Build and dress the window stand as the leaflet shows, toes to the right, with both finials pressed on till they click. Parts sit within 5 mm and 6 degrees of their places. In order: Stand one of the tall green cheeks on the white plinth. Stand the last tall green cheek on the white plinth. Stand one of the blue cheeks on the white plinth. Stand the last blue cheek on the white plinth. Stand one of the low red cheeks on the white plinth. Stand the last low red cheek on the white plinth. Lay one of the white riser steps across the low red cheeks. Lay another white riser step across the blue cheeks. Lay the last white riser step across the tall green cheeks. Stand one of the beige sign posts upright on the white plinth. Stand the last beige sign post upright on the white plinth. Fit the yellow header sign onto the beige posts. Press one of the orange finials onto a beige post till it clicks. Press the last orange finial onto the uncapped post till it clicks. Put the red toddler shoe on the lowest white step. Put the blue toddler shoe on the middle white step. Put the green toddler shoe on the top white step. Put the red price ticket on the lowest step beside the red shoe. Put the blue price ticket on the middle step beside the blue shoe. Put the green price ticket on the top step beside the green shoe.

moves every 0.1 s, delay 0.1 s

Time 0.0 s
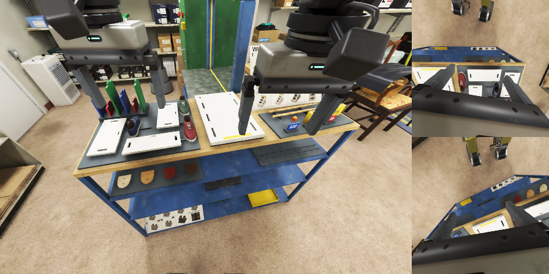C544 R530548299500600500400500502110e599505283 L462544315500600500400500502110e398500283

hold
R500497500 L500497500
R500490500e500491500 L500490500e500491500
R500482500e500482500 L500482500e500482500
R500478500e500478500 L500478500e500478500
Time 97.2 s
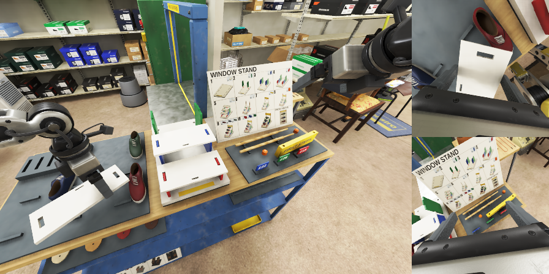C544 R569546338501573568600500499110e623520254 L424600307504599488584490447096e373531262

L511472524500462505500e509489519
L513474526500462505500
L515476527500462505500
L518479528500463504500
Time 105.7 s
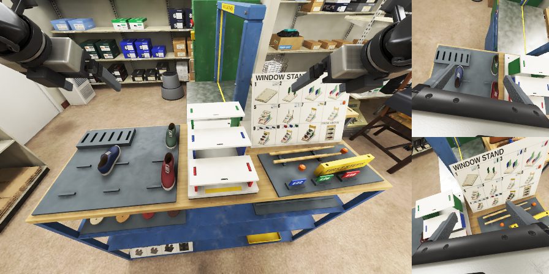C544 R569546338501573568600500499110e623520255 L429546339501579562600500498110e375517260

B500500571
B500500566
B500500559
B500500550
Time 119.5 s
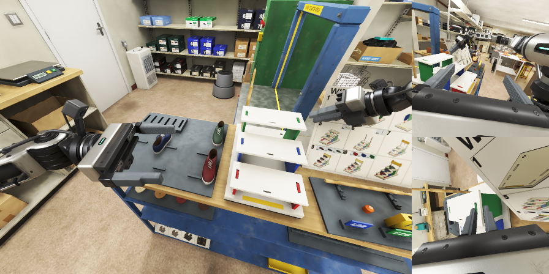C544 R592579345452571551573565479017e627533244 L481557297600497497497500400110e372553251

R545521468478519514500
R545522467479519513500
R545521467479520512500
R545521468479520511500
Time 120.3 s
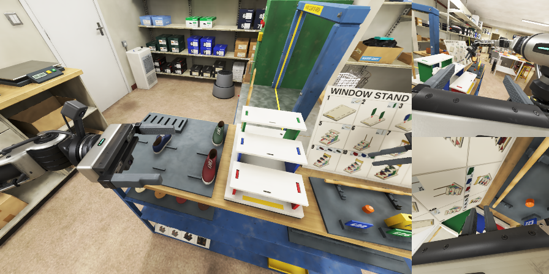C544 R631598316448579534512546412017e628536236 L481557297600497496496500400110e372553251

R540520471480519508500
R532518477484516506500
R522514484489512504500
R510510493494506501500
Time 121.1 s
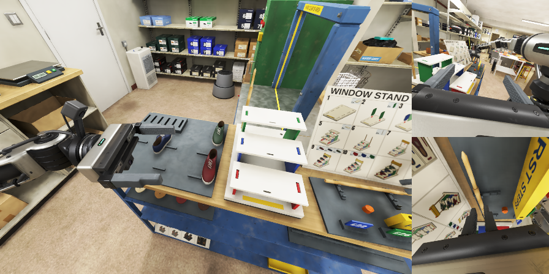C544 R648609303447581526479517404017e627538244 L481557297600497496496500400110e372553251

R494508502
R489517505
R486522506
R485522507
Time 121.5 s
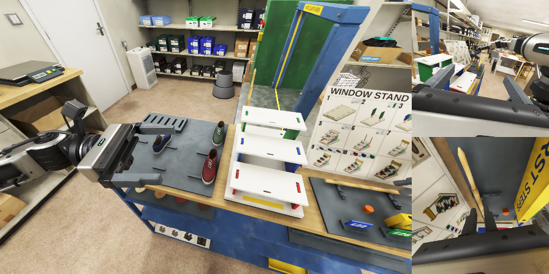C544 R645613304447581526480517404017e627539245 L481557297600497496496500400110e372553251

R489516505
R494509503
hold
R499501500
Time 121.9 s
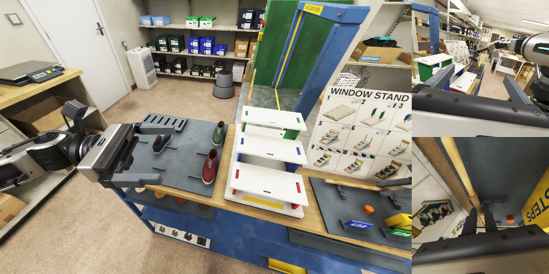C544 R641620306447581526480517404017e626540246 L481557297600497496496500400110e372553251

R500500500500500500483
hold
R500501500
hold
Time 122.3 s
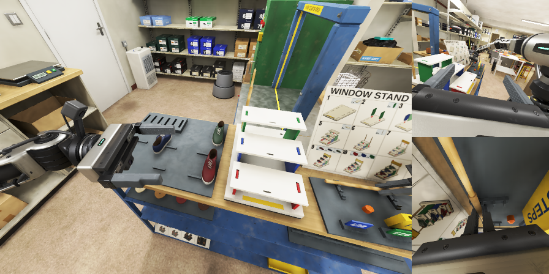C544 R641620306447581526480517404010e626540246 L481557297600497496496500400110e372553251

hold
hold
R500495500
R500488500500500499500
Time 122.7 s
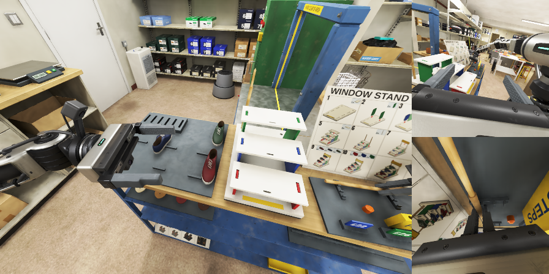C544 R641619306447581526480517404010e626540246 L481557297600497496496500400110e372553251

R498479502500501499500
R494471505500501498500
R488459509501500497500
R482449513501500496500
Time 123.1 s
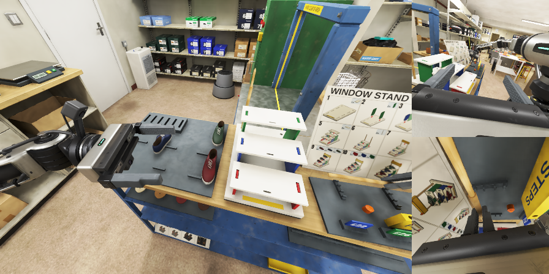C544 R638606309450582527479519404010e628537237 L481557297600497496496500400110e372553251

R479445516501501494500
R477444518502501493500
R475447522505500491500
R473451527509498489500
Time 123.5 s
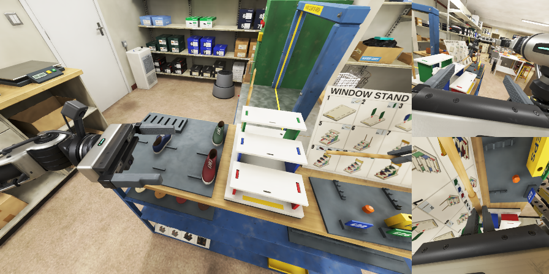C544 R628582317461587531481525405010e628536231 L481557297600497496496500400110e372553251

R471455533512495486500
R470459537514493483500
R470463540516491481500
R470467542517490479500
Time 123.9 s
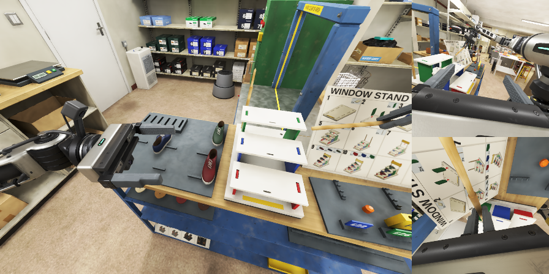C544 R615563333479587546500547411010e628533238 L481557297600497496496500400110e372553251

R470471544518489477500e495487525
R469473544518488475500e494485527
R470475544517488474500
R470479544516488472500
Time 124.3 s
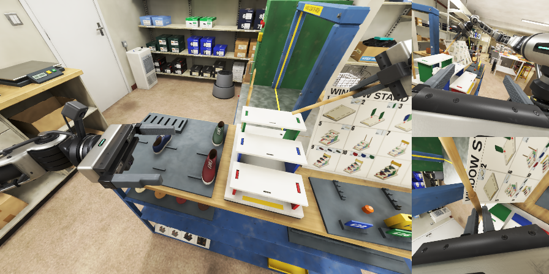C544 R602551352501576565535561429010e625527251 L481557297600497496496500400110e372553251

R470485543514487470500
R471491540512485469500
R476500533509485470500
R482510524506485473500e490496518
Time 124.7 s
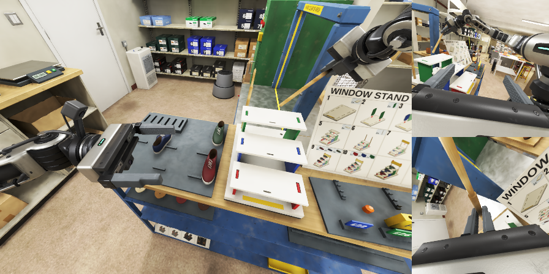C544 R590546370516559579574546451010e619523265 L481557297600497496496500400110e372553251

R488522514501484477500
R492531507498483480500
R496542502496482481500
R498547498495481482500
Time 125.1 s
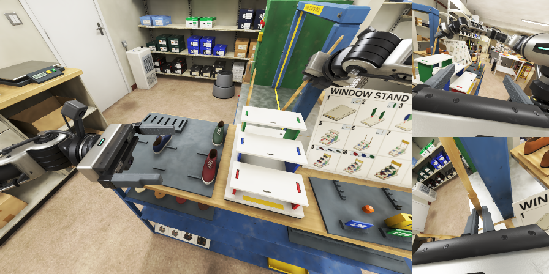C544 R585560374513555582595517473010e617525268 L481557297600497496496500400110e372553251

R499541497496484485500
R499531498497488490500e501503499
R499520499498494495500e499501502
R499511500
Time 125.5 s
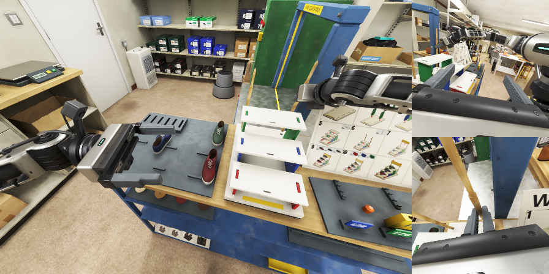C544 R585574373507557582600500491010e618528268 L481557297600497496496500400110e372553251

R500506500500500500500
R500503500
hold
hold
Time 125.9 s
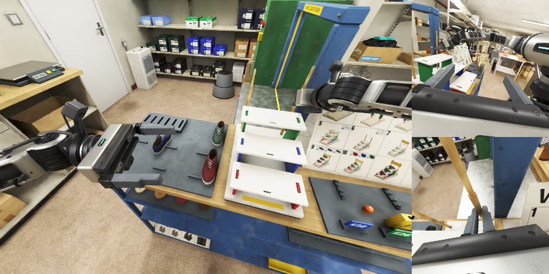C544 R585576373507557582600500491010e618529269 L481557297600497496496500400110e372553251

hold
R500500500
R501500500
R501501501
hold
R501502501
R501504500
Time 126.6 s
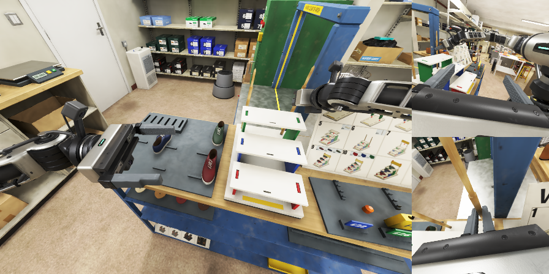C544 R585576374507557582600500491010e618529269 L481557297600497496496500400110e372553251

R500506500
R500506500
R500506500
R500505500
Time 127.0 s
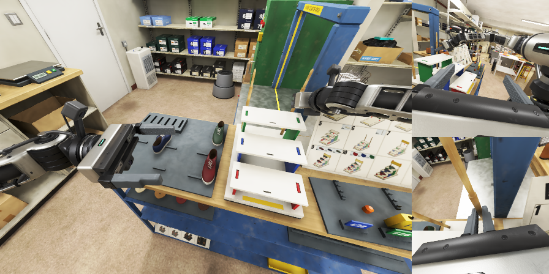C544 R585579374508557582600500491010e618530269 L481557297600497496496500400110e372553251

R500505500
R500506499
R500506499
R500505500
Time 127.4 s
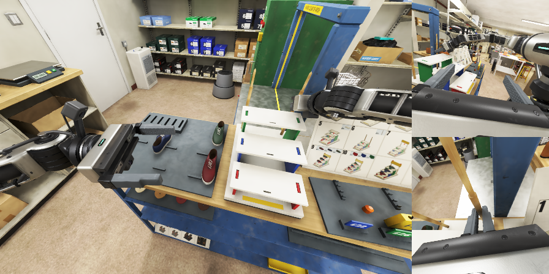C544 R585581374508557582600500491010e618531269 L481557297600497496496500400110e372553251

R500503500
hold
hold
R500501500500500500514
hold
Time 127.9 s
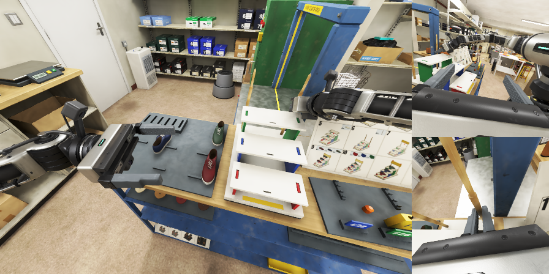C544 R585582374507557582600500491022e618532270 L481557297600497496496500400110e372553251

hold
hold
R499497496
R499493490
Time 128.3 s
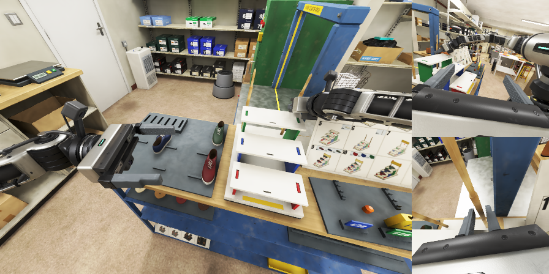C544 R585582373507557582600500491024e618531269 L481557297600497496496500400110e372553251

R500489484
R501487479499501501500
R506489471497504504508
R514494460494508508500
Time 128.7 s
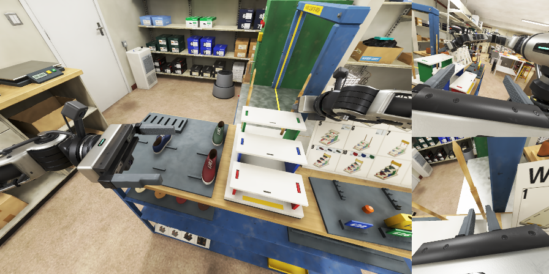C544 R586577363508559580599502488032e622531261 L481557297600497496496500400110e372553251

R522498451491511511500
R528501446489514512500
R531504445488517513500
R532506445488518513500
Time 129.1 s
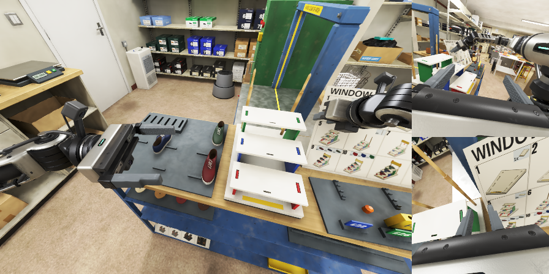C544 R597577340512572569593516467032e627534241 L481557297600497496496500400110e372553251

R533506445489519513500e501514451
R534506445489519513500e498517452
R535507445489519512500e494519455
R536506446489520511500e492517456
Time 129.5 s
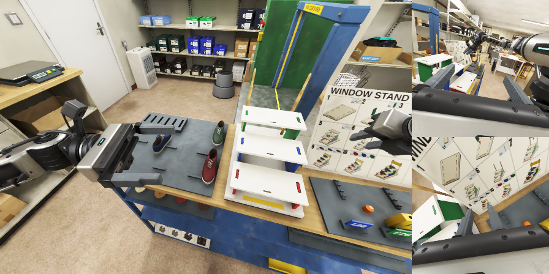C544 R612579316514584553575525439032e627541219 L481557297600497496496500400110e372553251

R537507446489520511500e489516462
R538506447489520510500
R538505447490521509500
R538506447490522509500e487509471
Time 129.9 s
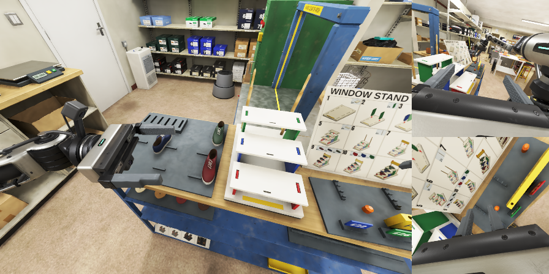C544 R627582293514593535549524416032e621547203 L481557297600497496496500400110e372553251

R538506447490522508500e488506477
R538506447490522507500e488505478
R538506447491522507500e489502481
R538507447492522507500e490500483
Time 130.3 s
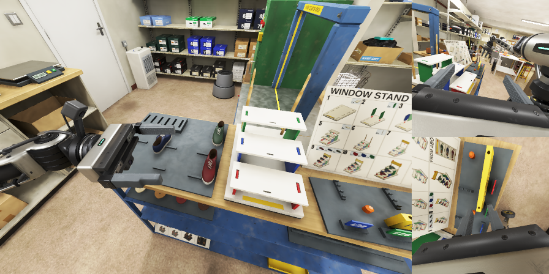C544 R643584269511598518516516403032e616549193 L481557297600497496496500400110e372553251

R538507447493523506500e491499486
R537507448494523506500e493497489
R536507449494523506500e496486490
R535507451494522505500
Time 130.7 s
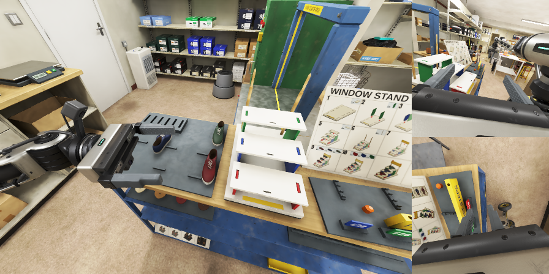C544 R659587246504600506481507402032e612547188 L481557297600497496496500400110e372553251

R531505457494519504500
R523504468495514502500
R515503480497509501500
hold
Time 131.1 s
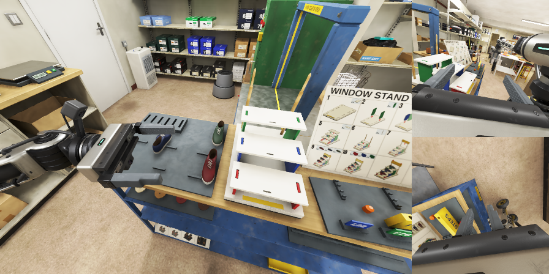C544 R669589231500600499460499409032e613543188 L481557297600497496496500400110e372553251

hold
R500500500
hold
B500500504
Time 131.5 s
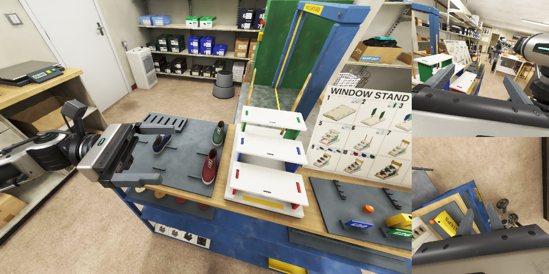C544 R670589231500600499459499409032e613543187 L481557297600497496496500400110e372553251

B500500516
R500500501 B500500533
R500500502 B500500549
R500500502 L499500500 B500500559
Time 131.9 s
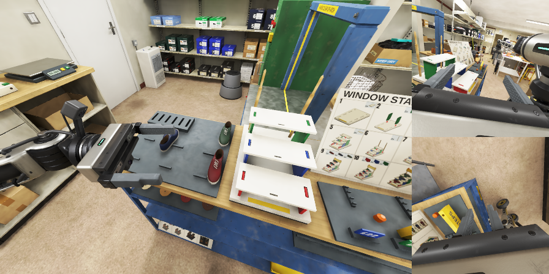C544 R670589231500600499459499409032e613543188 L481557297600497496496500400110e372553251

B500500561
R500500501 B500500556
R500500500 B500500545
B500500529
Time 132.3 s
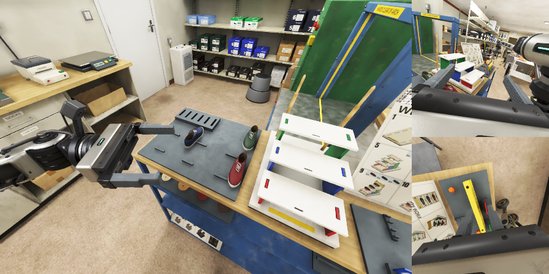C544 R670589231500600499459499409032e613543188 L481557297600497496496500400110e372553251

R500500499
R500500498 L501500500
hold
hold
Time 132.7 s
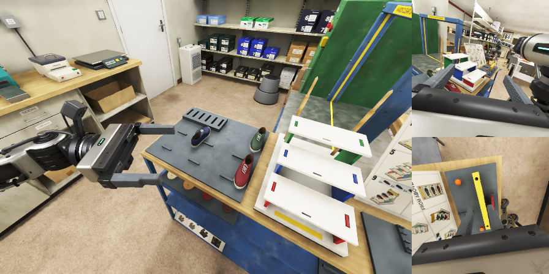C544 R670589231500600499459499409032e613543188 L481557297600497496496500400110e372553251

hold
R500509499 L507500501500502500500
R500519498 L515500501500505501500
R500525498500501500500 L524500502500509501500
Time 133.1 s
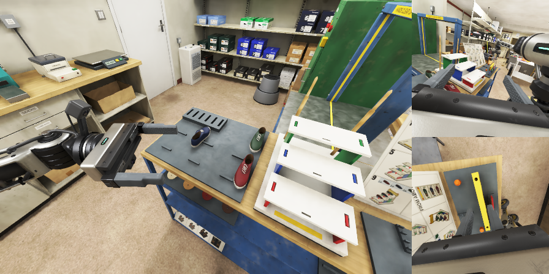C544 R670593231500600499459499409032e613544187 L484557297600497492492500400110e374556255

R500525498 L531500503500511501500
R500519499 L534500503500512500500
R500511500 L532499503500512499500
R500504500 L525499503500510499500
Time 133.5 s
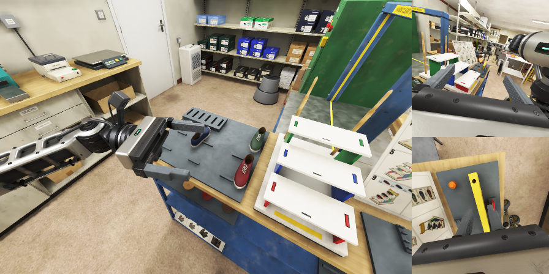C544 R670601230500600499459499409032e612545187 L498557298597497475475500403110e385565272

L517500502500506499500
L509500500500503500500
hold
hold
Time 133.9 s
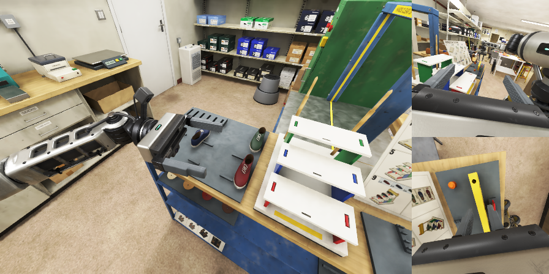C544 R670602230501600499458499409032e612545187 L503557298595497468468500405110e391566277

hold
hold
R499511500e500506501
R499522501499500500500e499511502
R499529501
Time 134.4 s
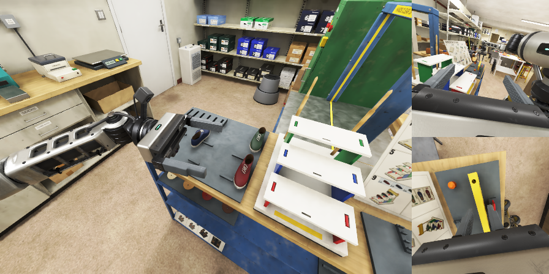C544 R669605230500600499458499409032e612548187 L503557298595497469468500405110e390566277

R499530500
R500522500
R500512500500500500468
R500505500
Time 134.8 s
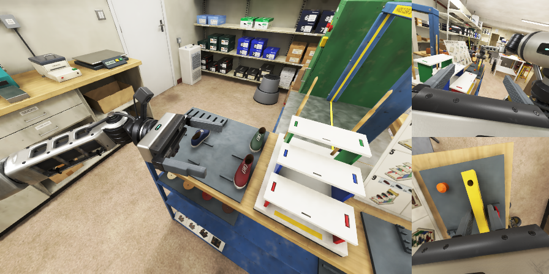C544 R669616230500600498458498409032e612550188 L503557298595497469469500405110e390566277

R500502500
hold
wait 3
R500496500
R499490502
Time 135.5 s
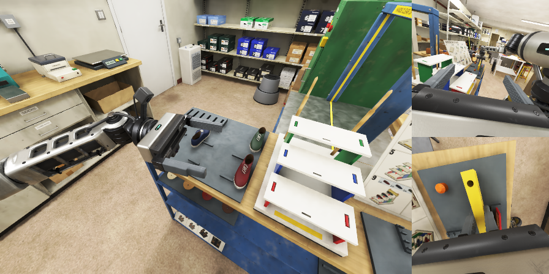C544 R669616230500600498458498409017e612550188 L503557298595497469469500405110e390566277

R494480510
R489471520500501500500e502494501
R483464531e505496506
R478462541500501500500
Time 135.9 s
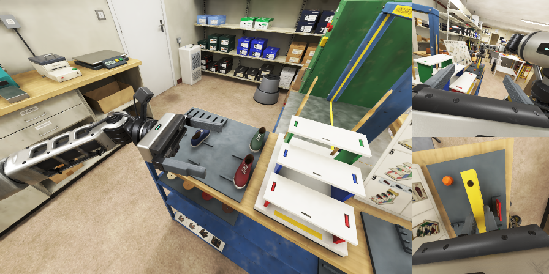C544 R666606236501600498458498409017e613547189 L503557298595497469469500405110e390566277

R475463546
R474464547500501501500
R475464547
R475465547501501500500e516484529
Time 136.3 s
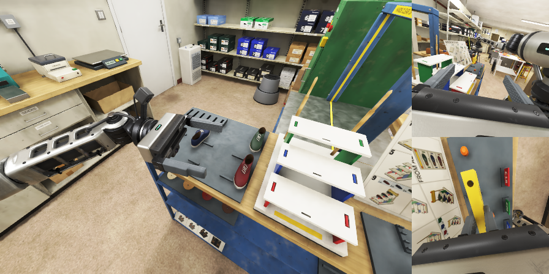C544 R655590257501600498456498410017e619543198 L503557298595497469469500405110e390566277

R474466548e515479530
R473466548500501501500e514486536
R473466548
R474465548
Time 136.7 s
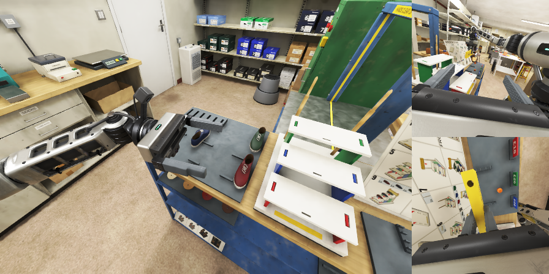C544 R644574278500600498455499411017e626536214 L503557298595497469469500405110e390566277

R473466547
R474467545
R481476534
R488486522
